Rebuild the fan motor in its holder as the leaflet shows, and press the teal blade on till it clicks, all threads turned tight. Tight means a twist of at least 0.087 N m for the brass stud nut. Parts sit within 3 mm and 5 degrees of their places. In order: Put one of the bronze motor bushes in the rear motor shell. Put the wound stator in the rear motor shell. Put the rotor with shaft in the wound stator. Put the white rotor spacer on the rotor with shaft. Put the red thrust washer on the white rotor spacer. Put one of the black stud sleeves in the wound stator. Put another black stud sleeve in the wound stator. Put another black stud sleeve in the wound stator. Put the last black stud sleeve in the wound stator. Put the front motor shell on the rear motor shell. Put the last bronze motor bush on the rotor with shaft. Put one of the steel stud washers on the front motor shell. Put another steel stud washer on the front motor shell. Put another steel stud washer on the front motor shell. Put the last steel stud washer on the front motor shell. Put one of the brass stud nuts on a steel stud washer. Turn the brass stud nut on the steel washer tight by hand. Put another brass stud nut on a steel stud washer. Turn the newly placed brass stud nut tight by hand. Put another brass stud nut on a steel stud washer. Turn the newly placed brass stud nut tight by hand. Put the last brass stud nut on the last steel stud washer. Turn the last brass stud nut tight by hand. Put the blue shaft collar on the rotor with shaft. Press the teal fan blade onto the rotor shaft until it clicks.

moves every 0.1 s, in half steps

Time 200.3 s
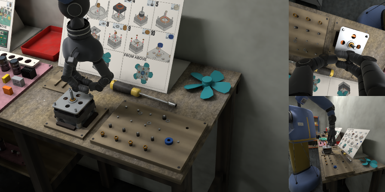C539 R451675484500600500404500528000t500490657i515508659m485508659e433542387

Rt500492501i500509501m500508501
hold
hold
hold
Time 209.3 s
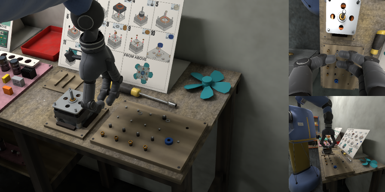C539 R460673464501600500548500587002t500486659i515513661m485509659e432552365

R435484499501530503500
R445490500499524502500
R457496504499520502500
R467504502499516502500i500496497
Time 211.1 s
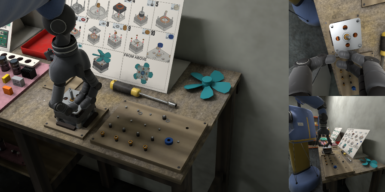C539 R445675463500600500568500573002t500486659i515512660m485509659e432554362

R494498506
R488500509e502498505
R489502508
R495504504
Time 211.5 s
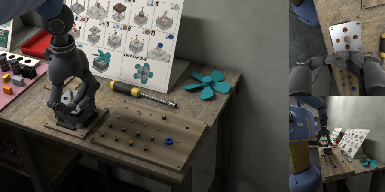C539 R444675464500600500568500573002t500486659i515512660m485509659e432554363

hold
R499502502
hold
hold
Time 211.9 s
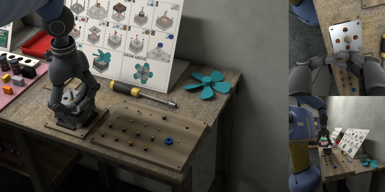C539 R444676464500600500568500573002t500486659i515512660m485509659e433554363

R496498503
hold
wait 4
R496500503
R496502503
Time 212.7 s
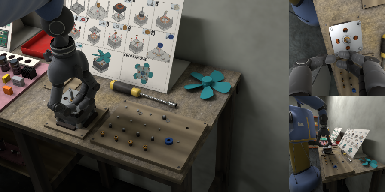C539 R443677464500600500568500573002t500486659i515512660m485509659e433555363

R498502504
R499502502
hold
R497500501
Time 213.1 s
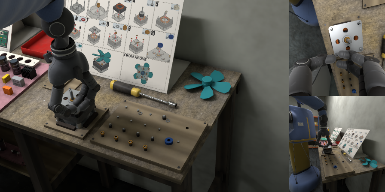C539 R443677465500600500568500573002t500486659i515512660m485509659e433555364

hold
hold
hold
Rt500501499i500498499
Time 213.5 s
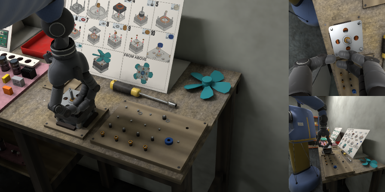C539 R443678465500600500568500573002t500486659i515512660m485509659e433555364

Rt500501500i500499500
Rt500498500i500502500m500502500
Rt500497500i500503500m500503500
Rt500496500i500505500m500505500
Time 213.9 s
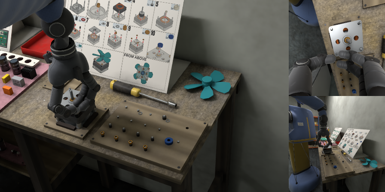C539 R443678465500600500568500573005t500485659i515514660m485510659e433555364

Ri500503500m500505501
Rm500504501
Rm500503501
hold
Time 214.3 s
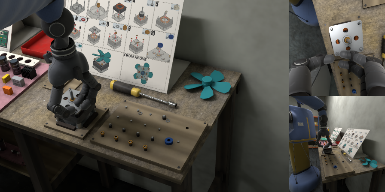C539 R443678465500600500568500573011t500482659i515516660m485516660e433555364

hold
hold
R501482503
R508470502500502500500
R524470502500508500500
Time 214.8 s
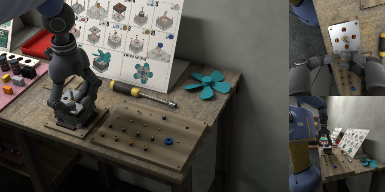C539 R445674465500600500569500572012t500482659i515516660m485516660e432554363

R546480500500516500500
R568494501500522500500e505506507
R584508500500526500500e510512515
R593514501498530499500
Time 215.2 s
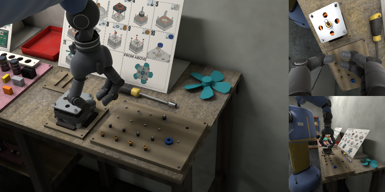C539 R461674464499600500581501559012t500482659i515516660m485516660e433554365

R593516501499530497500
R593516501499530497500e517528523
R594514499499530497500e517526527
R593514501499530497500e518526530
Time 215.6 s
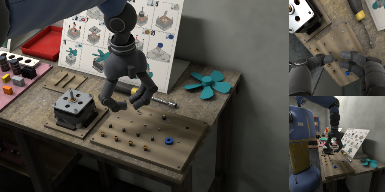C539 R482677464499600500592501539012t500482659i515517660m485516660e437560370

R589516500499530497500e517526532
R581514501500526496500e517526532
R572514502500522496500e515524531
R556514501499518497500e514526528
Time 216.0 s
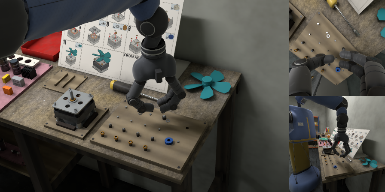C539 R499681464499600500598501522012t500482659i515517660m485516660e440564377

R543518501499514497500e513526523
R527520501499510497500
R515520501499506497500
R506516501
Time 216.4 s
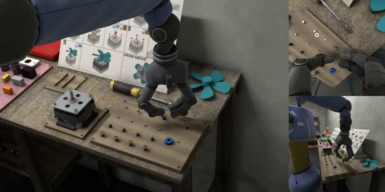C539 R505686464499600500599501515012t500482659i515517660m485516660e442568381

R502510501
R499506502
R496504503
R496504503
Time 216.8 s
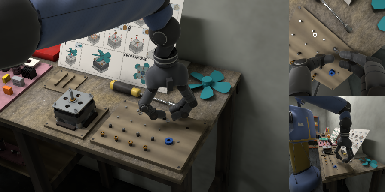C539 R505688464500600500599500515012t500482659i515517660m485516660e442570381

hold
hold
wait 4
R497500501
R497504501
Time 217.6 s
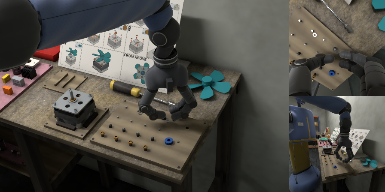C539 R505688464500600500599500515012t500482659i515517660m485516660e443570381

R497508501
R499508502
R499508502
R498508504
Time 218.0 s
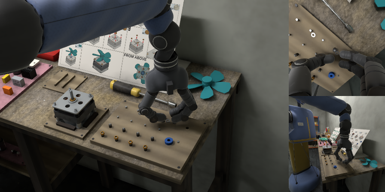C539 R505690464500600500599500515012t500482659i515517660m485516660e443572381

R496506503
R497506501
R497504501
R497504501
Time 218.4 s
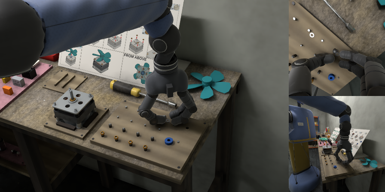C539 R505692464500600500599500515012t500482659i515517660m485516660e443573381

R499502502
R499502502
R497502501
R497502501
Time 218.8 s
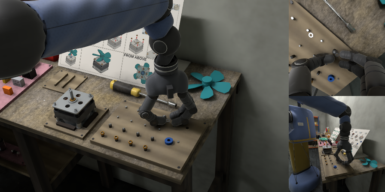C539 R505693464500600500599500515011t500482659i515516660m485516660e443574381

R497502501
R497498501
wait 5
R496498503
Rt500504500i500496500m500496500
R498498504t500505500i500495500m500495500
Rt500505500
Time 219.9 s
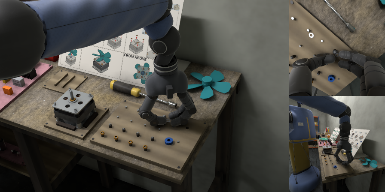C539 R505693464500600500599500515006t500485659i515514660m485513660e443574381

Rt500504500i500495500m500495500
Rt500499500i500500501m500495500
R497498501m500499500
Rt500501498i500498498
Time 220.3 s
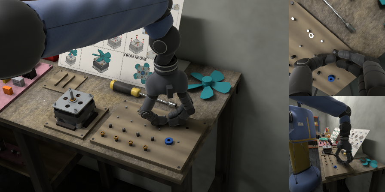C539 R505693465500600500599500515002t500486659i515513661m485509660e443574381

Rt500503498i500497498m500500499
Ri500497499
R499490502t500503499
R499484502
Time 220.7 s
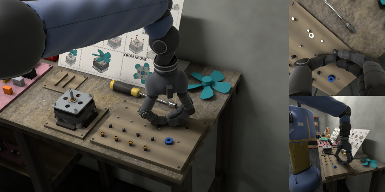C539 R505693464500600500599500515002t500487658i515513660m485509659e443574381

R499478502
R497474501
R497474501
R499476502
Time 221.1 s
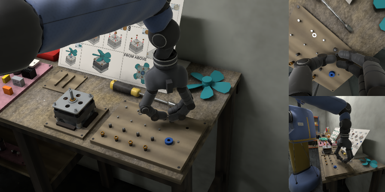C539 R505688464500600500599500515001t500487658i515513661m485509659e443571380

R499482502
R499486502
hold
hold
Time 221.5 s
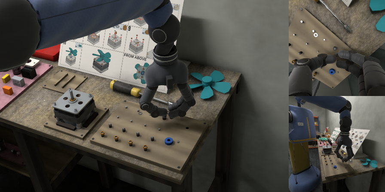C539 R505686464500600500599500515001t500487658i515513661m485509659e442570380

hold
R496484503
R491470504500496500500
R478462511500484500500e493474501
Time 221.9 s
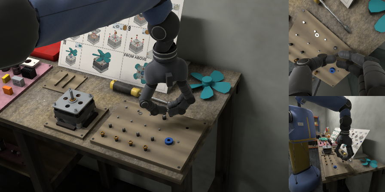C539 R504683465500600500599500516001t500487658i515513661m485509659e442568380

R464462517500470500500
R448468524500456500500
R437480527499448502500
R432486529499444502500e493474505
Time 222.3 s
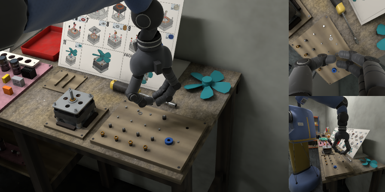C539 R494677469500600500589500545001t500487658i515513661m485509659e440561379

R431486531501442503500e493474505
R430486532502442501500e493476505
R431486531500444500500i500495497e493478508
R431488531499442502500e494478511
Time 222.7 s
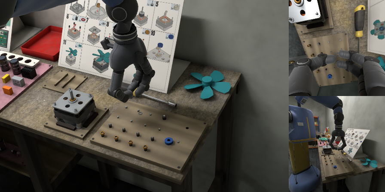C539 R479675475501600500562500579001t500487658i515513661m485509659e438555380

R431486531501442503500e493478512
R431486531501444503500e493478512
R431486531501444503500e494480515
R430486532499442502500e495478518
